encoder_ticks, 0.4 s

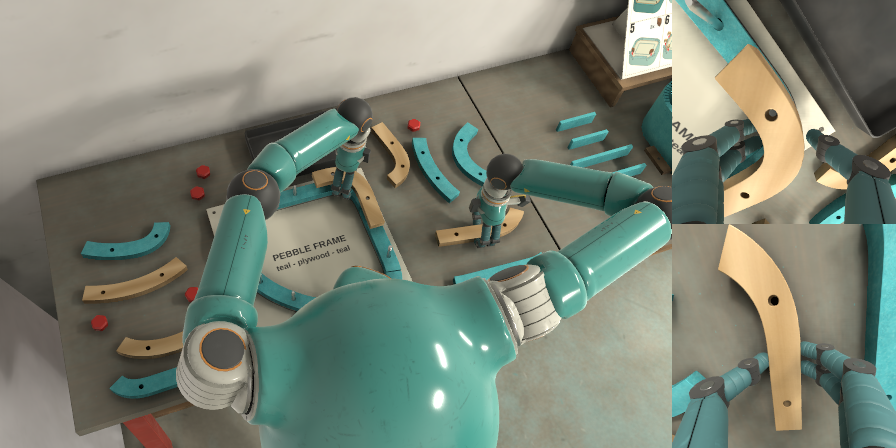R joints 45 89 -56 121 -102 69 50, 346 -378 19, 0 -1 -100, -100 8 0, 30, tips 0 -24 145, 12 23 146, -12 23 146. L joints 98 4 -81 44 -90 80 24, 522 -110 57, 1 0 -100, 82 -57 1, 48, tips 0 33 145, 12 -32 146, -12 -31 147. Torso joints 471. Base. Camera -304 185 1325, 49 -16 -86, -25 -97 4
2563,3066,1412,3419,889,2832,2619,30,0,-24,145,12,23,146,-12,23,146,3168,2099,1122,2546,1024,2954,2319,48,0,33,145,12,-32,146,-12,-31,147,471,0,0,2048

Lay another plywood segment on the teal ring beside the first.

2563,3066,1413,3420,889,2832,2620,15,0,-12,141,12,14,144,-12,12,144,3187,2159,1112,2683,992,2932,2404,47,0,33,145,12,-32,146,-12,-31,146,471,0,0,2048
